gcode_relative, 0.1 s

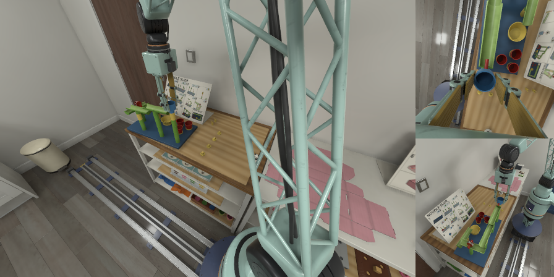R 737 144 303, 0 0 -100, 69 -72 0, 53. Base. Head -20 43. Camera 58 182 666, 69 -25 -68, -34 -94 0

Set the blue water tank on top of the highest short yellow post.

G91 G1 X0.0 Y0.0 Z0.0 A0.0 B0.0 C0.0 S47.7
